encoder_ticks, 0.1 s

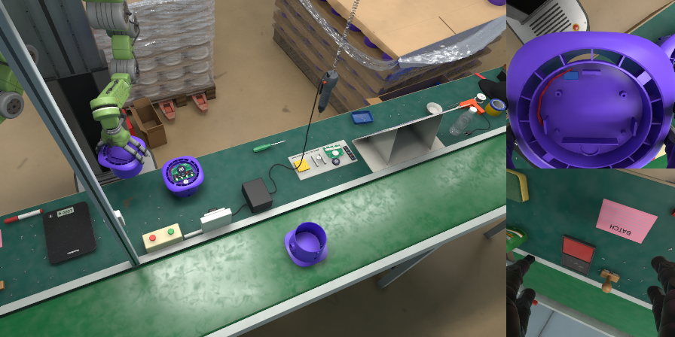R joints 45 -31 70 74 156 104 -5, 424 -494 211, 40 -20 -89, -25 91 -32, 126, tips 18 -74 147, 18 74 147, -18 74 147, -18 -74 147. L joints -19 -41 71 88 74 -163 -32, 356 98 213, -1 0 -100, 57 82 0, 126, tips 18 83 140, 18 -84 139, -18 -84 139, -18 84 139. Torso joints 764. Base. Camera 1253 164 1400, -48 26 -84, 38 92 8
2564,1692,2840,2885,3819,3231,1989,126,18,-74,147,18,74,147,-18,74,147,-18,-74,147,1827,1584,2855,3044,2886,192,1684,126,18,83,140,18,-84,139,-18,-84,139,-18,84,139,764,0,0,2048

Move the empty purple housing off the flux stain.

2564,1692,2839,2885,3819,3230,1989,126,18,-74,147,18,74,147,-18,74,147,-18,-74,147,1827,1583,2857,3043,2886,191,1685,126,18,46,149,18,-26,148,-18,-25,148,-18,23,147,764,-1,44,2048
